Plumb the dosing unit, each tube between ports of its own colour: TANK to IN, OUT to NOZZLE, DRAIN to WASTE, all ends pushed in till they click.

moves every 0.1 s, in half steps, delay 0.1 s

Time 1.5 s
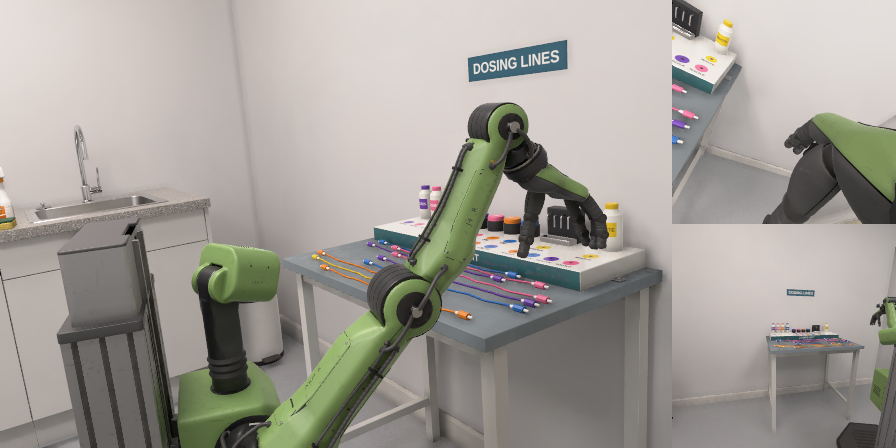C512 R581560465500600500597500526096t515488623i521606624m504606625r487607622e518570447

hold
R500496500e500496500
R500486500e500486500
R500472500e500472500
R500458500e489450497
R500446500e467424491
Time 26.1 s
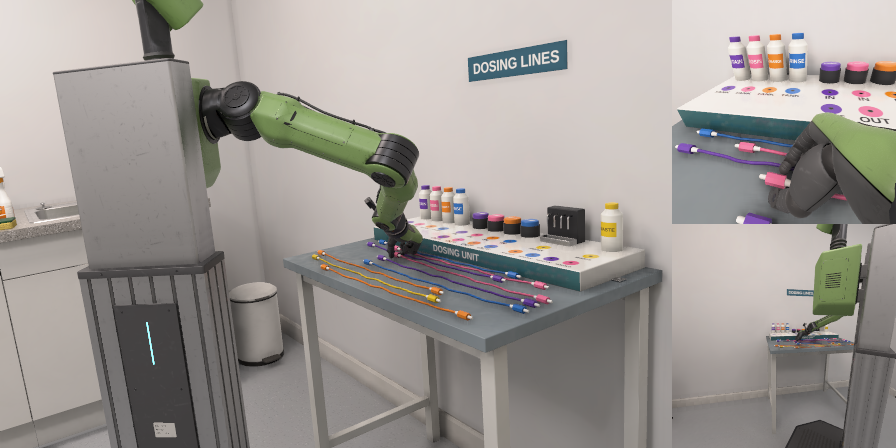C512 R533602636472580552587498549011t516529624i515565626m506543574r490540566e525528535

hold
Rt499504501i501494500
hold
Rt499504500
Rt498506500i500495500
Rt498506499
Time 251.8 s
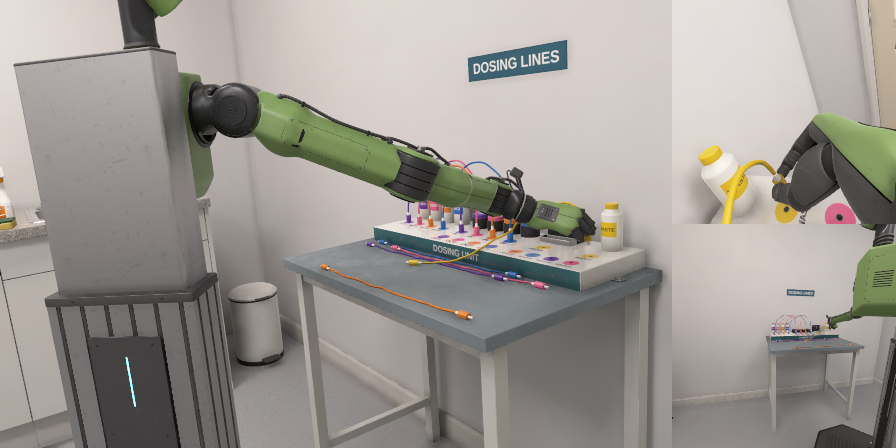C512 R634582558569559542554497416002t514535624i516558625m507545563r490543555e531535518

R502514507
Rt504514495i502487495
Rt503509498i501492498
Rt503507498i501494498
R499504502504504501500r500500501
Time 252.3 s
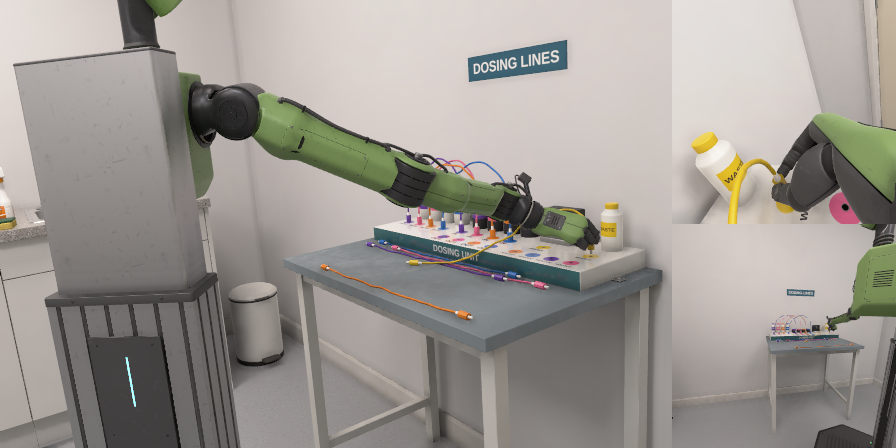C512 R635585559566560544555500417002t514535624i516559625m507545563r490543555e531536520

R499506502509510502500m500500501
R499508502509508502500
R500506500504502501500
R500508500500496500500
R501508498500494500500
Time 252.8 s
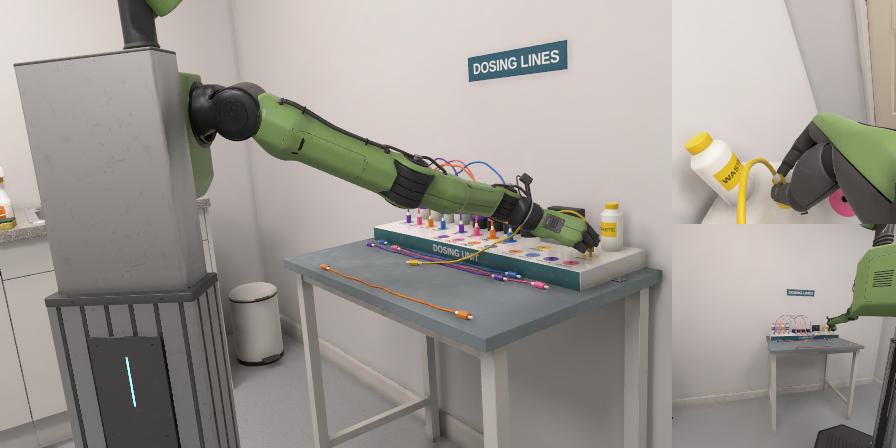C512 R635586560567559544552504415002t515534624i516559625m507545563r490543556e530537521

R498506499
Rt502509498i501492498
Rt501510497i501491497
Rt501512496i501489496m500500499
Rt501513495i501487495
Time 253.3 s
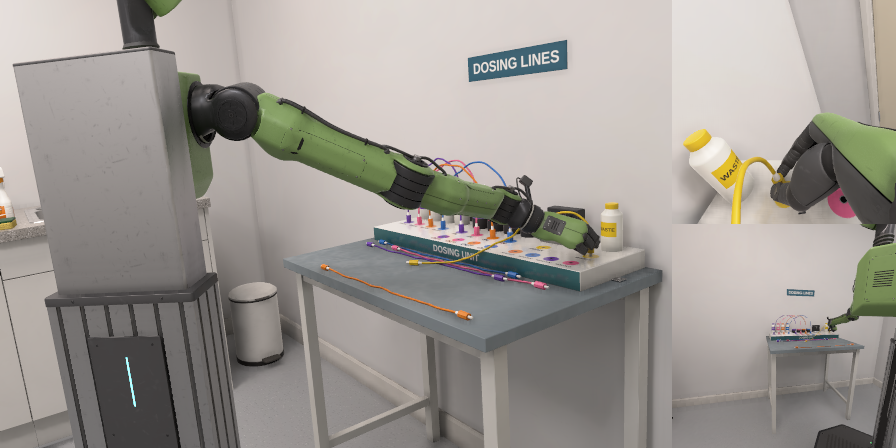C512 R635587559567559546554504416002t515535624i517559625m507545563r490543556e530537521

Rt502516495i502485495
R502508501500496500500t503524490i504477490
R502512501500494500500t504528488i505474487
R500516500500492500500t504528488i505473487
R500520500499492502500
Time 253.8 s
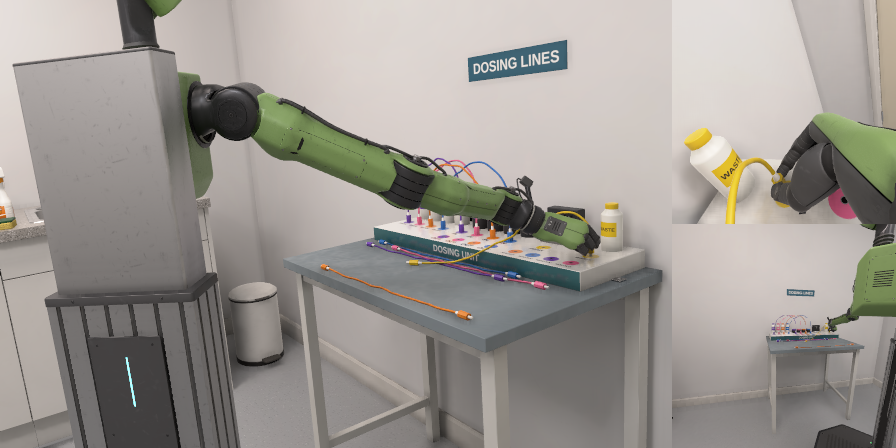C512 R635587560565559548556504418001t515535624i517558625m507545563r490543556e530537520

R500520500499494502500r500500499
hold
hold
hold
R499508502t501519493i503483493
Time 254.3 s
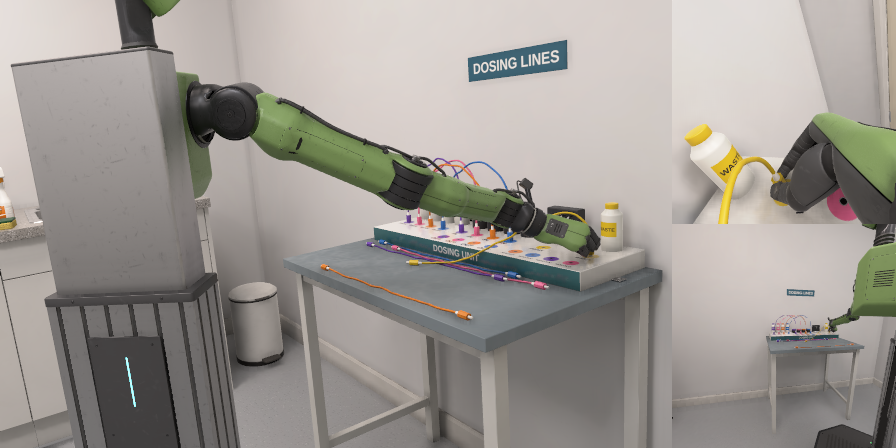C512 R635588559564559550559504419001t516535624i516557625m507545563r490543555e530537520

R498504499498500499500t500505499i500496499
R498502499t500499500i500501500
R497500500t501498500i500502500
R496494502500506500500t501497500i500503500
R495488503499512502500t500497500i499503500
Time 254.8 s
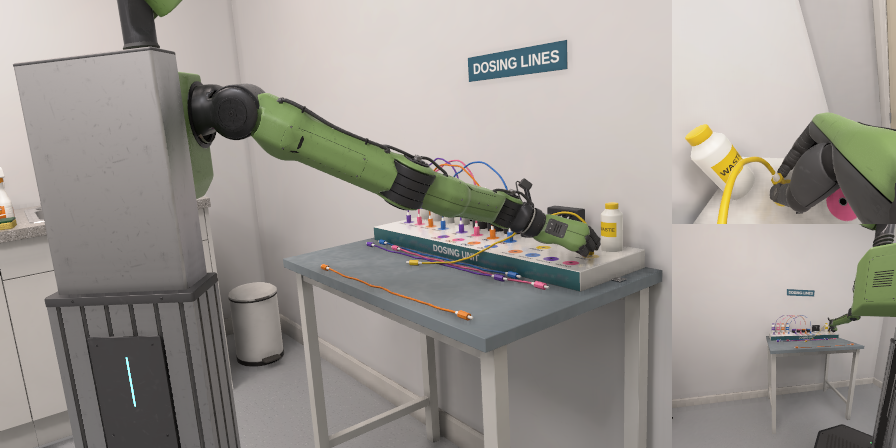C512 R634588559565558549559503419005t516532624i516560625m507545563r490543555e530537518

R493482502499514502500
R492484501497512500500t500498500m500500502r500499504
Rt500499500i500502500m500499507r500498506
R497496500500504500500m500499505r500498508
Rm499499508
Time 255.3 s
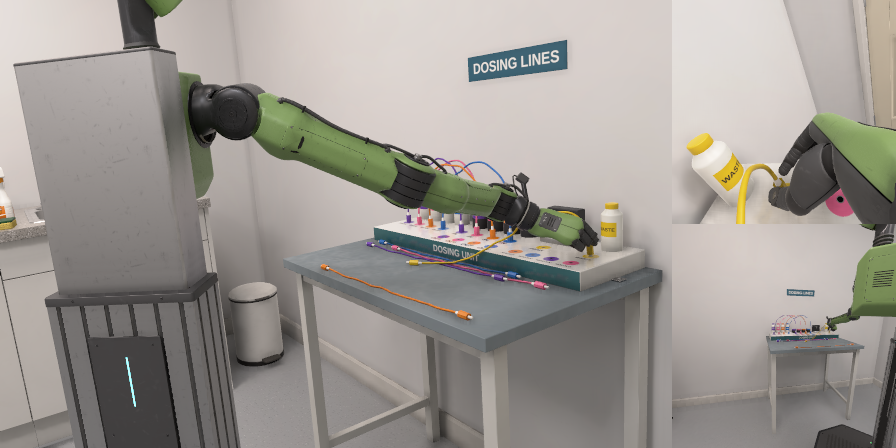C512 R633585559568559542551502414009t516529624i515563625m507544566r490541560e530536519

R499500502500500500500r500499504
R502500501t499505500i500497500m499500506r500500503
R504500501500496500500
R506500502500496500500t499505500i500496500
R503500503t500505500i500496500
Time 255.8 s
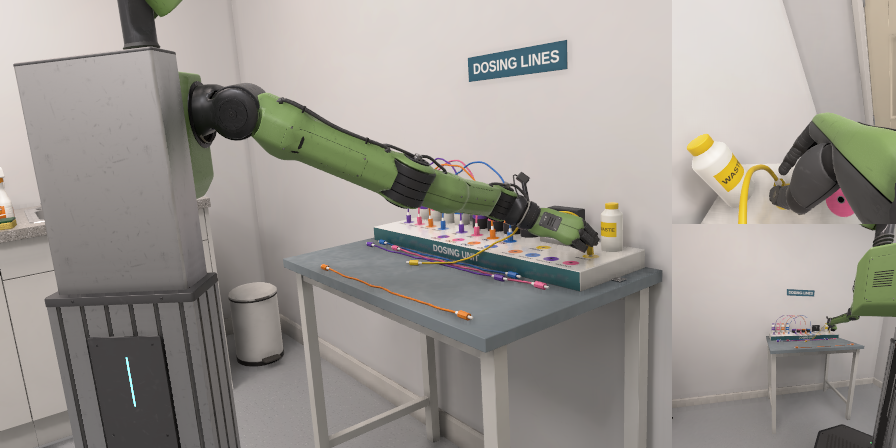C512 R634585560568559543552502415004t515533625i516562625m506543574r490540566e530536520

R500498503500498500500t500505500i500496500
Rt500505500i500496500
Rt500505500i500496500
Rt500500499i500495500
R501500498t501507498i501494498
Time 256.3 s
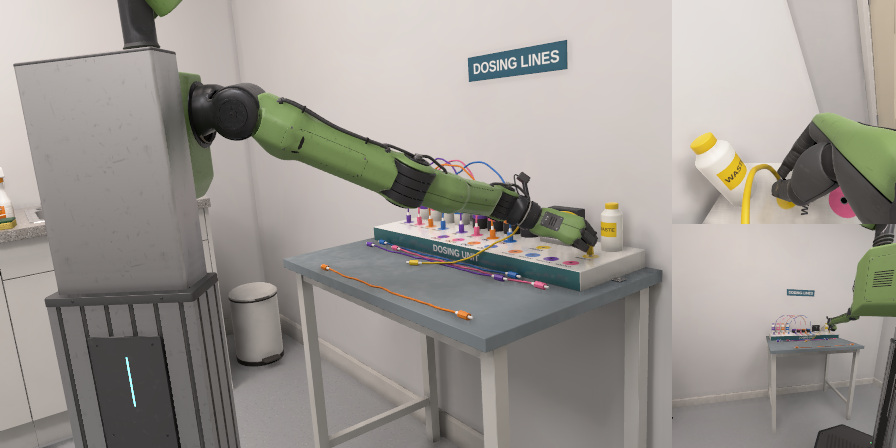C512 R634585560568559544553502415000t515538625i516558626m506544574r490540566e531536520

R504502498500498500500t502521492i503481492m500500497r500500498
R508504499500494500500t504533485i506471485r500500497
R506508500500492500500t505535482i507468482m500500497
R501512498500492500500m500500497r500500497
R500518497500494500500t504532484i506470484m500500497r500500497
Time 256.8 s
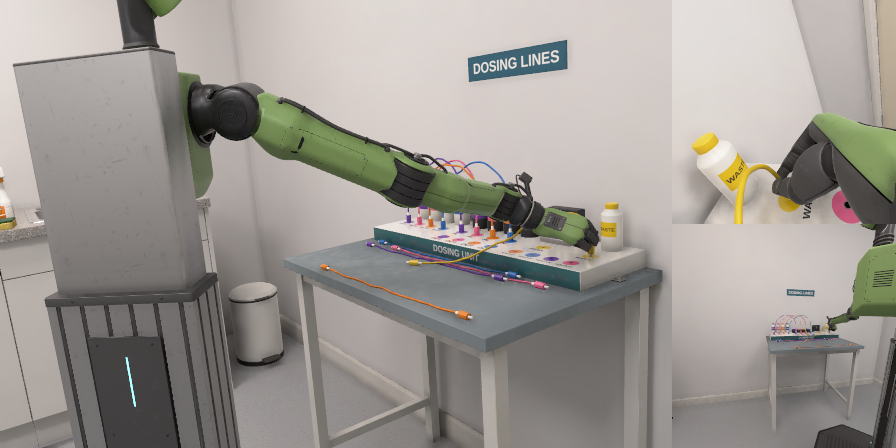C512 R635585560566559547556502417000t516540624i516555625m506544572r490541563e531536520

R500522497499492502500t503527488i505475488m500500497
R500526497499492502500t502522491i504480491m500500497r500500497
R500530497499492502500t501516494i502485494m500500497r500501498
R500534494499492504500t500511497i501491497
R500538494499492504500t500508498i501493498m500500501r500501501
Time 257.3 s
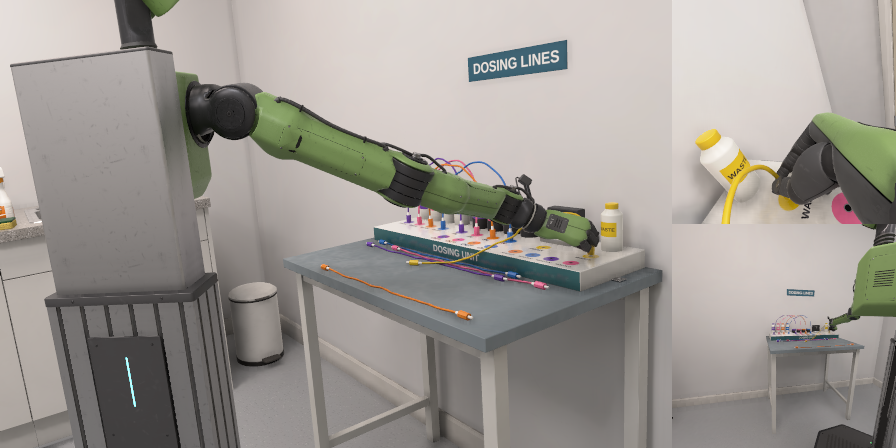C512 R635585560563558551562502421000t516540624i516555625m506544567r490541559e531536519

R500538497499494504500
Rt499511496i501491497m500500502r500500502
Rt499513496i501491497
Rt499514495i502490496
Rt499515495i502489496
Rt499516494i502488495
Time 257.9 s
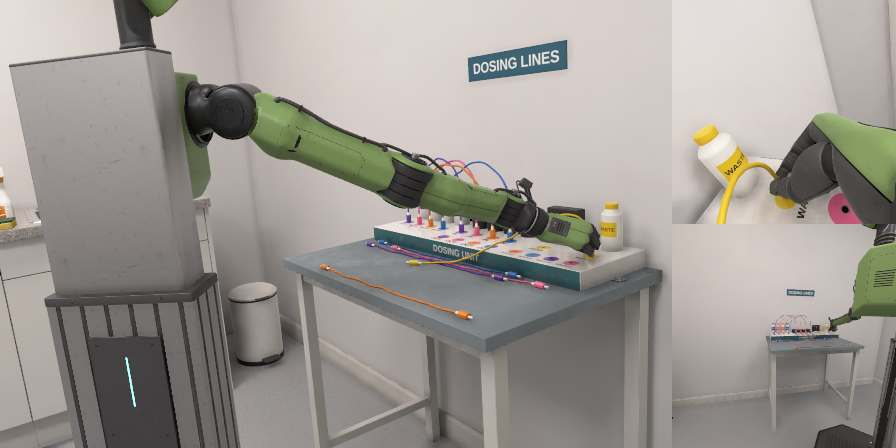C512 R635587559562558553564502424000t518539625i517555625m506544569r490542561e530537518

R502524501499502504500i501487495
R500512503499510504500t498510496i500493497m500500501r500499501
R499498504499518504500t497499498i499503499m500499504r500499503
R499496504497516503500t497491499i498510500m500499505r500499505
R496496499t498489500i498510501
R488494492500502497500t498488501i498510501m500500502
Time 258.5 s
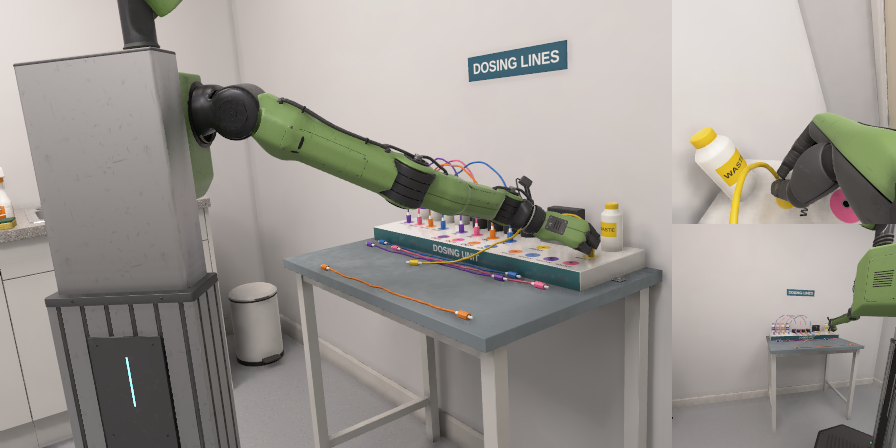C512 R635586560566559547557502418002t516535624i516560625m506543573r490540565e530537519

R482492487500502494500t500495500i500504500
R477492480499502492500i500501500
R474492478499502492500t501501500
R481496486500500494500
hold
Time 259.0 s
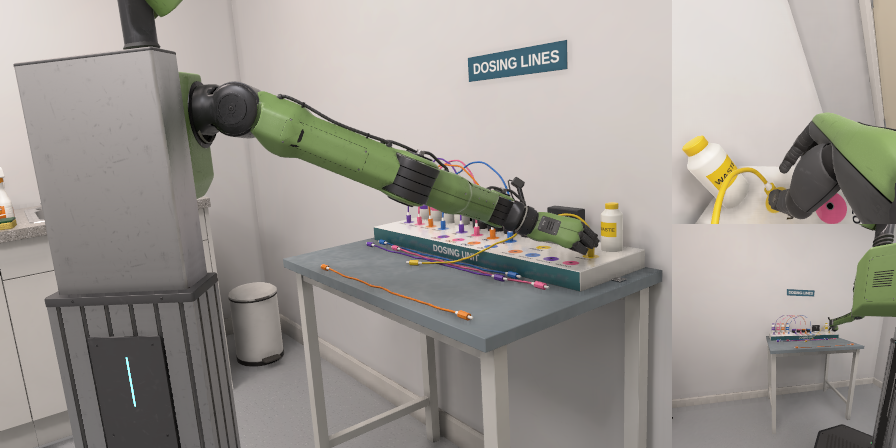C512 R630585556570556545556498417012t515528624i515566626m506543574r490540566e531533509

R499500502
hold
hold
hold
R498500499
R498500499
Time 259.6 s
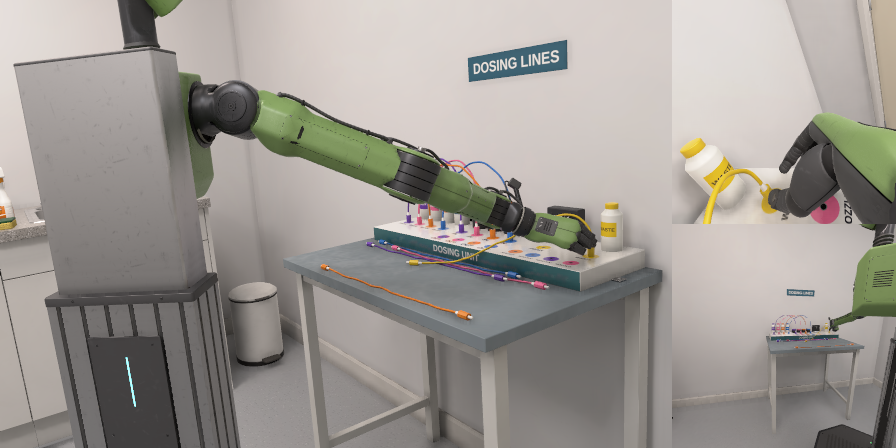C512 R630585555570555546556498417012t515528624i515566626m506543574r490540566e531533509

hold
hold
R485490492491506498500
R468482491480510496500
R445478508471502496500
R427478532466488499500
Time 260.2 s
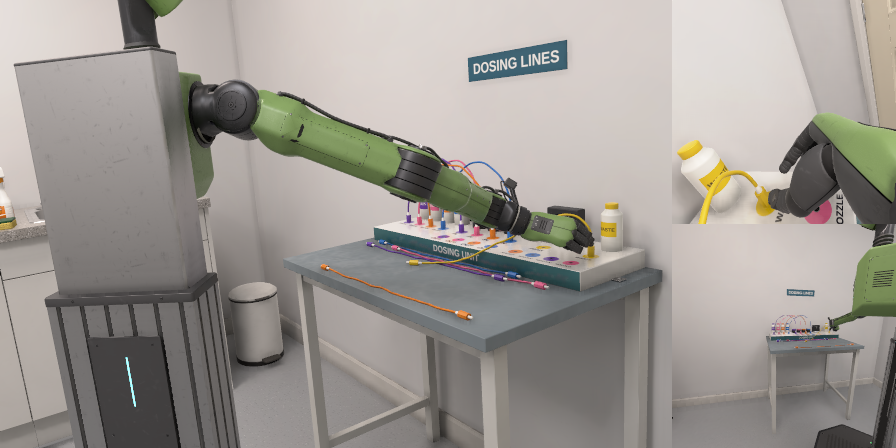C512 R626583554572558538552489415012t515528624i515566626m506543574r490540566e532531507

R413484559463472502500
R407488578466460505500
R405490584471452506500
R403490586473450506500
R405490584475448507500
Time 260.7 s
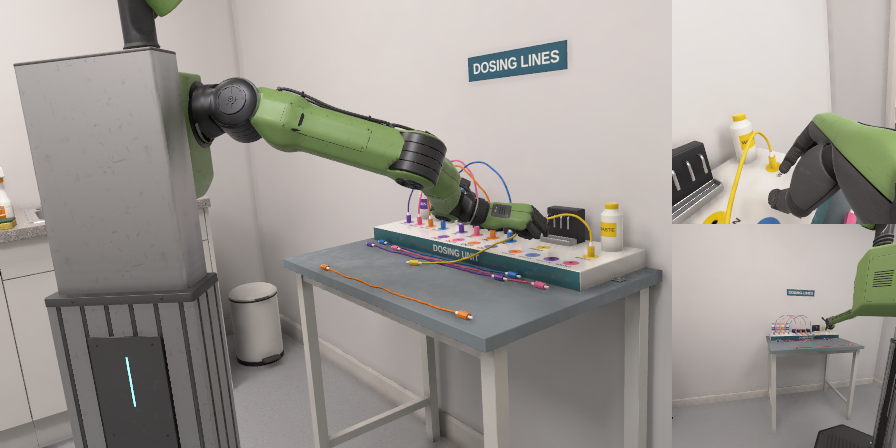C512 R603579570560570539575469441012t515528624i515566626m506543574r490540566e535522503

R406490585476446506500
R408488584478446504500
R407488581480446504500
R406490577480446504500
R405492571480446501500
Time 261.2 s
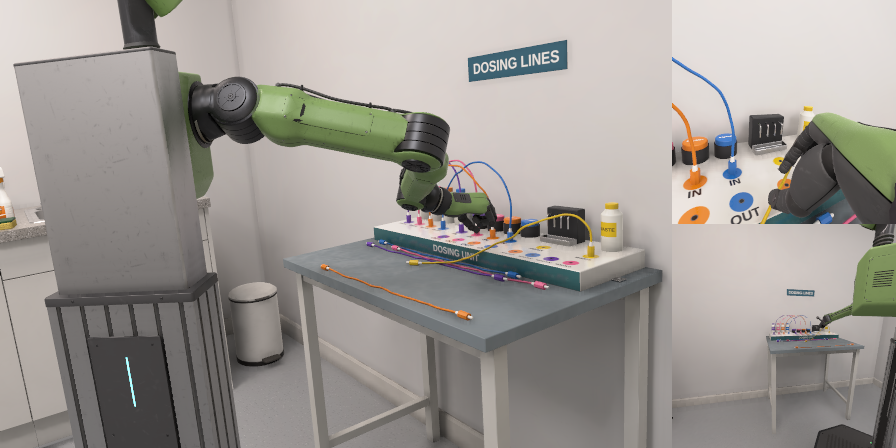C512 R578576592536581546593465487012t515528624i515566626m506543574r490540566e536517505

R405492566483444498500
R406494561486444498500
R407494554488446495500
R412496545491450495500
R428496533494460495500
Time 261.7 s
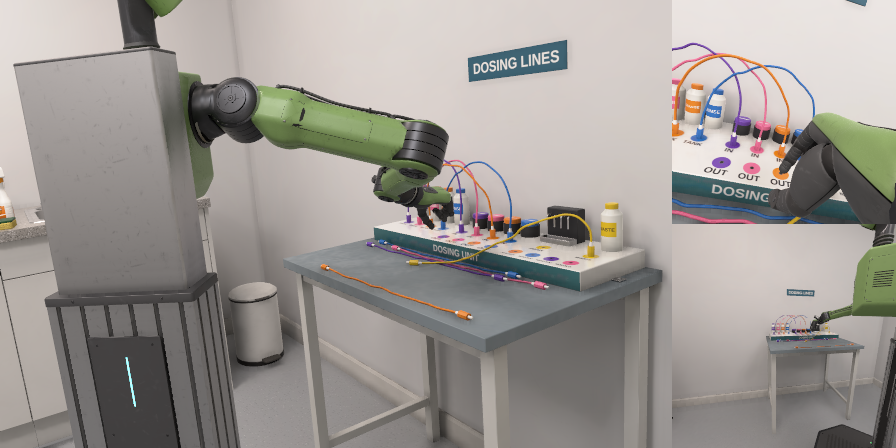C512 R553575607516587547586464536012t515528624i515566626m506543574r490540566e535523504

R448496523498470496500
R471498515500484497500
R490498505
hold
hold
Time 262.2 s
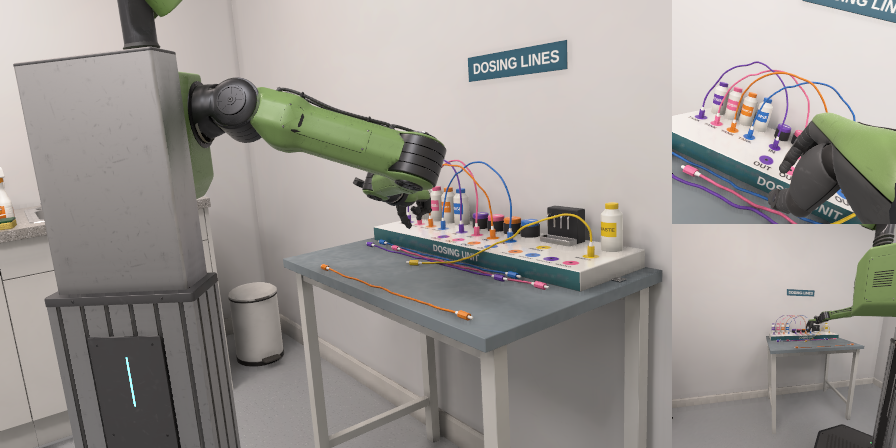C512 R543574611510587547577463552012t515528624i515566626m506543574r490540566e534525504

hold
R500500500
B503500499
B514500496
B530500492
B545499487
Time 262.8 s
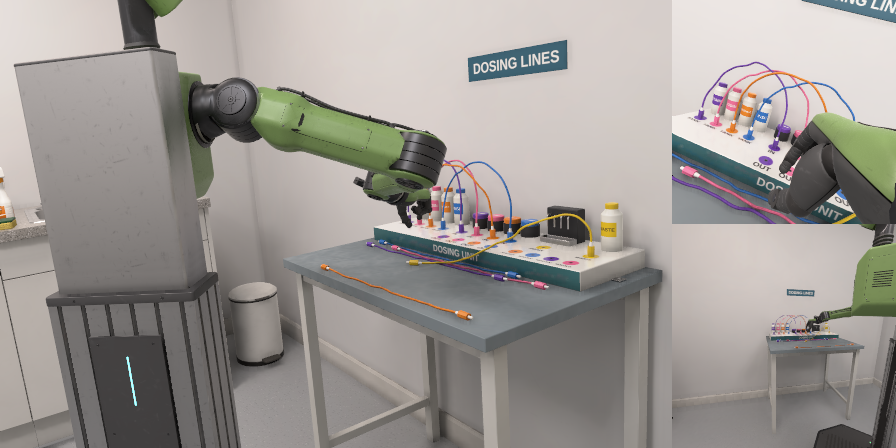C512 R544574613511587548577463551012t515528624i515566626m506543574r490540566e535525508

B555499484
B560499483
B561499484
B556499484
B547499487
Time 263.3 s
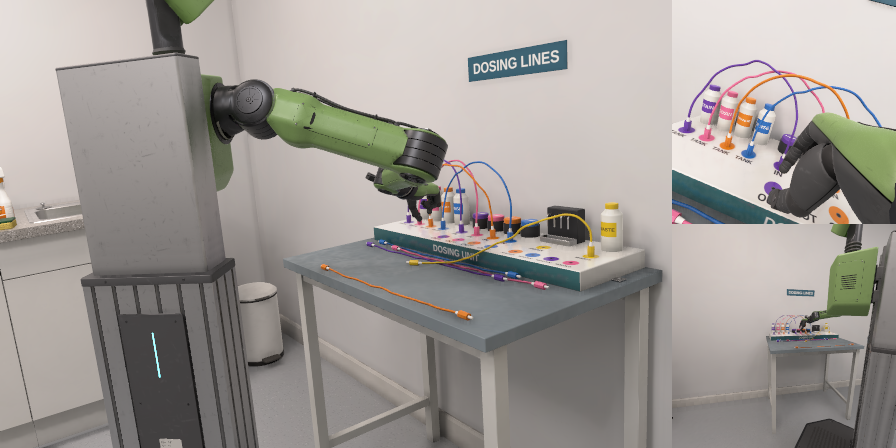C512 R555574634513587547580463547012t515528624i515566626m506543574r490540566e540525530

B534500491
B518500495
hold
hold
hold
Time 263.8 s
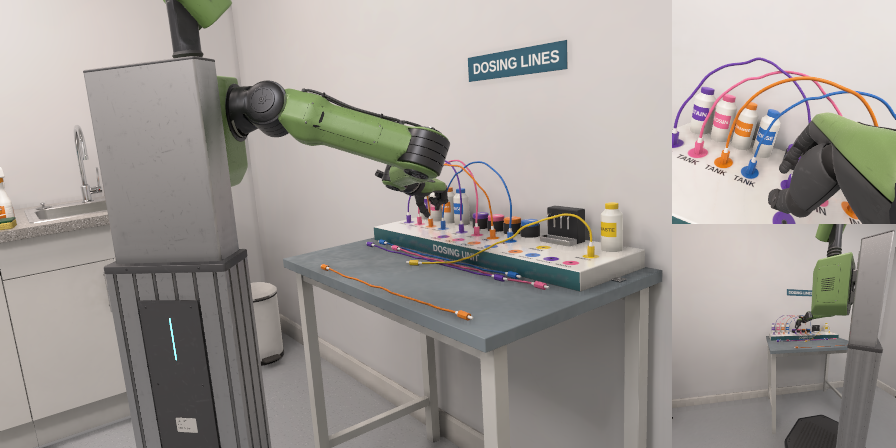C512 R560575643514587546581463545012t515528624i515566626m506543574r490540566e541525537

hold
hold
hold
hold
R493490485497504500500
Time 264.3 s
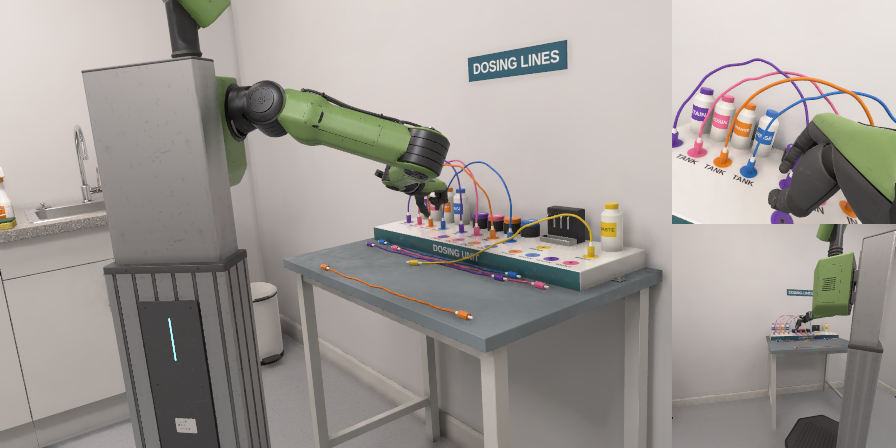C512 R560574642514587546581463545012t515528624i515566626m506543574r490540566e541525536

R483484475494504501500
R466492482495496506500
R449512495498486513500
R446534510503472522500
R451546519509460529500
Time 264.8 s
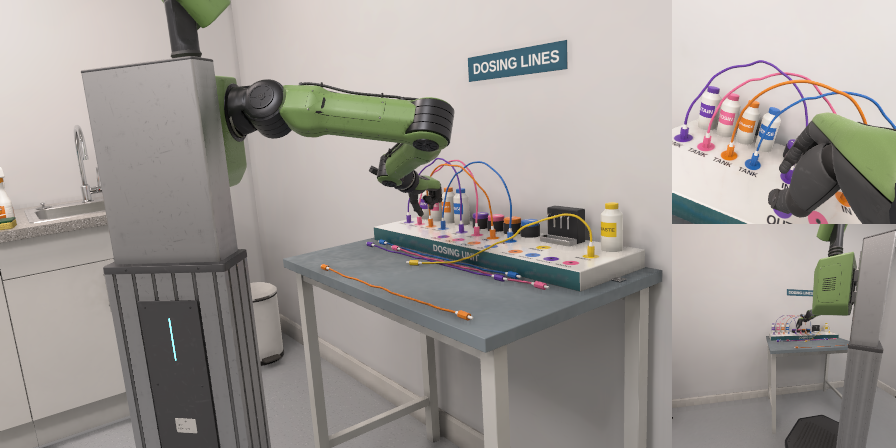C512 R552574639507589545581469549012t515528624i515566626m506543574r490540566e546512539

R462552514511454533500
R472548501510454534500
R476536489510454534500
R475520479508452533500
R475504469508452533500
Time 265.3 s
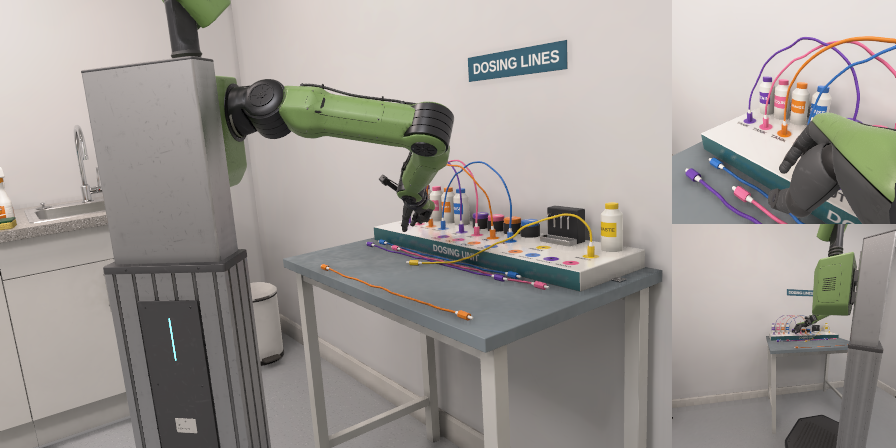C512 R542585640463581546563485576012t515528624i515566626m506543574r490540566e545513536

R477492461508452533500
R485486447507452530500
R499486430506456529500
R530504413499472522500
R558522404492488514500
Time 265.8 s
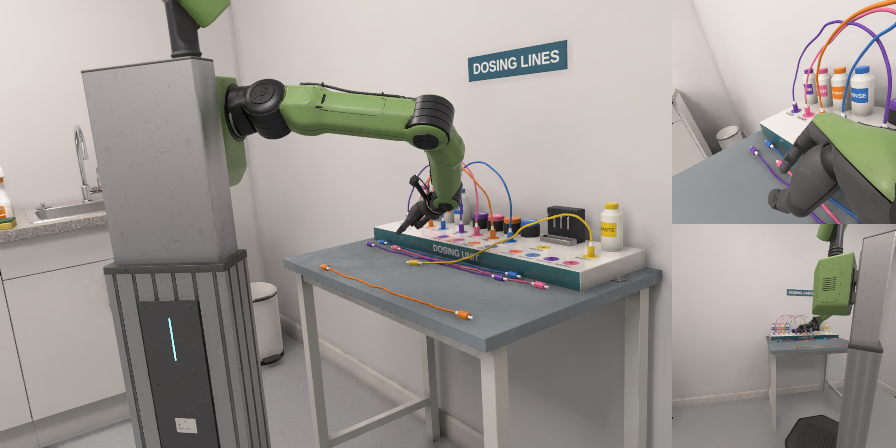C512 R538583626429564529531493595012t515528624i515566626m506543574r490540566e546510537

R570538408486502505500
R564544423485512497500
R532552457490516490500
R501550488494516488500
R489532502497510490500
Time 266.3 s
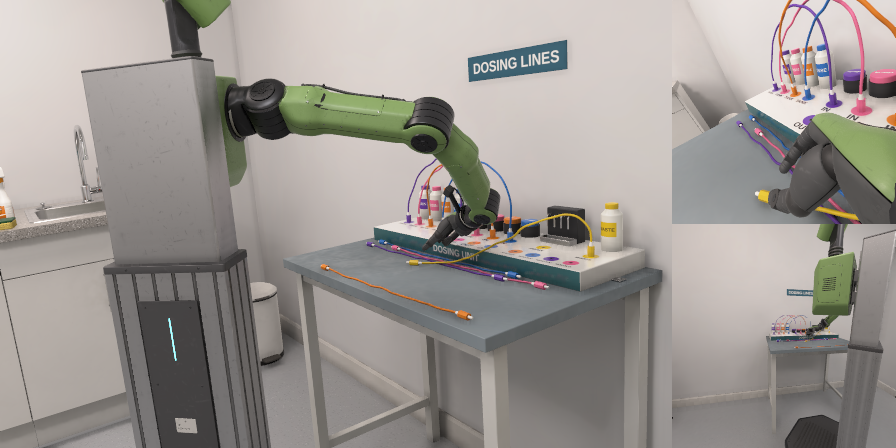C512 R551594608431567527537501593012t515528624i515566626m506543574r490540566e544513533

R495512504
hold
R499500502
hold
hold
R476516512501506496500
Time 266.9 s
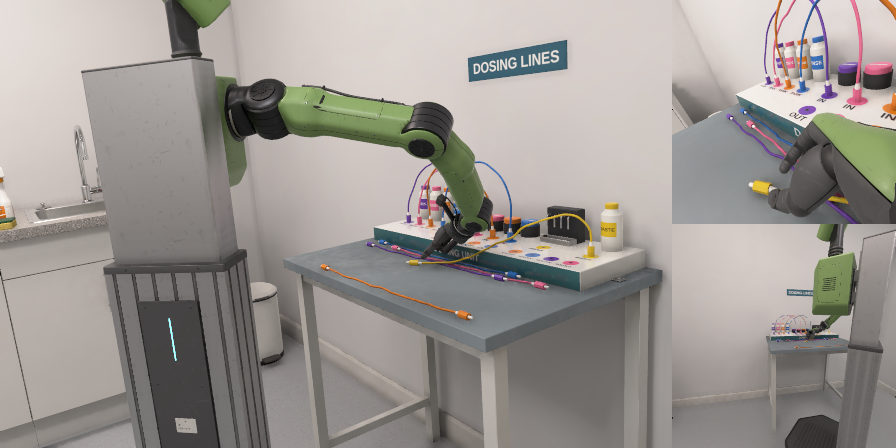C512 R550597609434569528540501592012t515528624i515566626m506543574r490540566e543514532

R457530521499510492500
R460528518499510492500
R480518507500508493500
R493510502
hold
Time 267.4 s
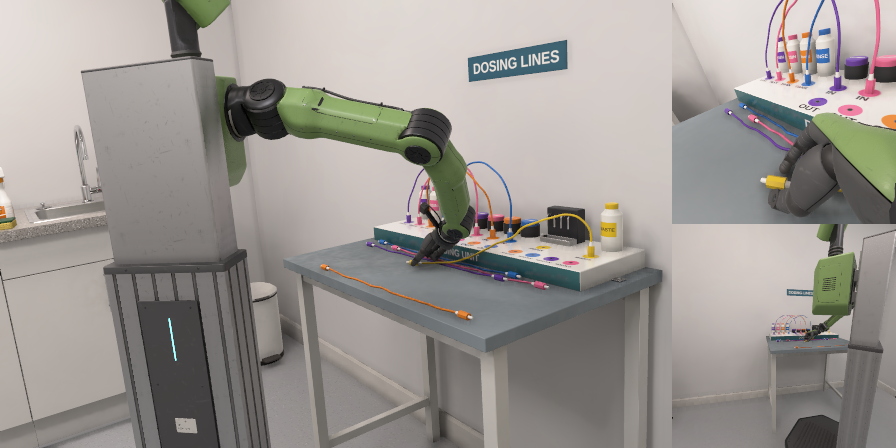C512 R544602612439573533546498589011t516528624i515566626m506543574r490540566e541518529

hold
R500502500t498504500i500495500
hold
Rt498505500i500494500
Rt499505500i501494500
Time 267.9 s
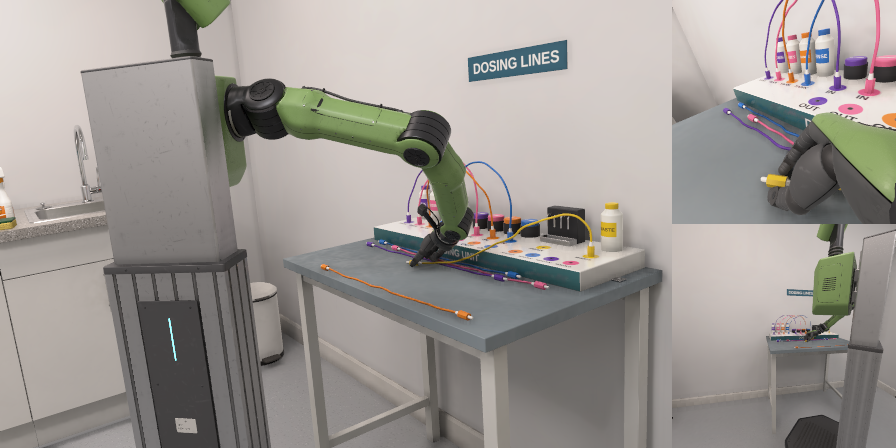C512 R544602612440573533546498589007t517531625i515561626m506543574r490540566e541518529

Rt498505500i500494500
Rt498505500
Rt498504498i500495498
Rt499511496i502489496m500500498r500500498
Rt500515494i503484493m500500497r500500497
